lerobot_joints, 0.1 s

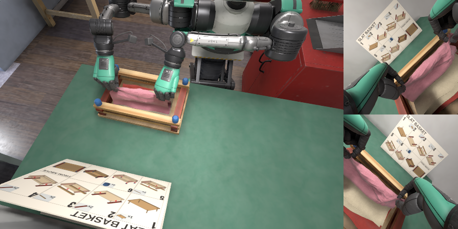R joints 123 110 -87 122 89 -73 11, 429 -444 927, -2 1 -100, 100 3 -2, 0, tips 16 39 123, 17 54 124, 7 45 63, -10 43 56, -22 42 51. L joints 127 -14 -92 81 74 -79 80, 454 -251 927, 1 1 -100, -95 31 -1, 0, tips 15 -40 124, 17 -53 125, 7 -45 63, -11 -43 56, -22 -42 51. Torso joints 133. Base. Camera 845 -183 1511, -48 -4 -88, -10 100 1
{"right_j1.pos": 123.1, "right_j2.pos": 109.8, "right_j3.pos": -87.4, "right_j4.pos": 122.2, "right_j5.pos": 88.9, "right_j6.pos": -73.4, "right_j7.pos": 11.3, "right_grip.pos": 0, "right_thumb_x.pos": 16.1, "right_thumb_y.pos": 38.5, "right_thumb_z.pos": 123.1, "right_index_x.pos": 16.9, "right_index_y.pos": 53.6, "right_index_z.pos": 124.4, "right_middle_x.pos": 6.7, "right_middle_y.pos": 44.8, "right_middle_z.pos": 62.7, "right_ring_x.pos": -9.8, "right_ring_y.pos": 42.6, "right_ring_z.pos": 55.9, "right_little_x.pos": -22.1, "right_little_y.pos": 42.0, "right_little_z.pos": 50.9, "left_j1.pos": 126.8, "left_j2.pos": -13.7, "left_j3.pos": -92.4, "left_j4.pos": 80.7, "left_j5.pos": 74.0, "left_j6.pos": -78.7, "left_j7.pos": 80.3, "left_grip.pos": 0, "left_thumb_x.pos": 15.1, "left_thumb_y.pos": -39.8, "left_thumb_z.pos": 123.6, "left_index_x.pos": 16.7, "left_index_y.pos": -52.5, "left_index_z.pos": 124.7, "left_middle_x.pos": 6.7, "left_middle_y.pos": -45.0, "left_middle_z.pos": 63.0, "left_ring_x.pos": -10.6, "left_ring_y.pos": -42.9, "left_ring_z.pos": 55.8, "left_little_x.pos": -22.1, "left_little_y.pos": -41.7, "left_little_z.pos": 50.7, "t1.pos": 133.0, "forward.pos": 0.0, "left.pos": 0.0, "turn_left.pos": 0.0}

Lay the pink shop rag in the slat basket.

{"right_j1.pos": 122.7, "right_j2.pos": 111.6, "right_j3.pos": -87.8, "right_j4.pos": 123.5, "right_j5.pos": 89.2, "right_j6.pos": -72.8, "right_j7.pos": 11.0, "right_grip.pos": 0, "right_thumb_x.pos": 18.4, "right_thumb_y.pos": 62.6, "right_thumb_z.pos": 112.1, "right_index_x.pos": 21.2, "right_index_y.pos": 29.4, "right_index_z.pos": 111.4, "right_middle_x.pos": 6.7, "right_middle_y.pos": 44.8, "right_middle_z.pos": 62.5, "right_ring_x.pos": -10.7, "right_ring_y.pos": 42.4, "right_ring_z.pos": 56.2, "right_little_x.pos": -21.7, "right_little_y.pos": 41.9, "right_little_z.pos": 50.7, "left_j1.pos": 126.5, "left_j2.pos": -13.5, "left_j3.pos": -92.8, "left_j4.pos": 82.5, "left_j5.pos": 73.5, "left_j6.pos": -78.8, "left_j7.pos": 81.9, "left_grip.pos": 0, "left_thumb_x.pos": 18.5, "left_thumb_y.pos": -65.5, "left_thumb_z.pos": 111.7, "left_index_x.pos": 21.6, "left_index_y.pos": -28.0, "left_index_z.pos": 111.9, "left_middle_x.pos": 6.7, "left_middle_y.pos": -45.0, "left_middle_z.pos": 62.9, "left_ring_x.pos": -10.3, "left_ring_y.pos": -42.9, "left_ring_z.pos": 55.8, "left_little_x.pos": -21.7, "left_little_y.pos": -41.7, "left_little_z.pos": 50.7, "t1.pos": 133.0, "forward.pos": 0.0, "left.pos": 0.1, "turn_left.pos": 0.0}
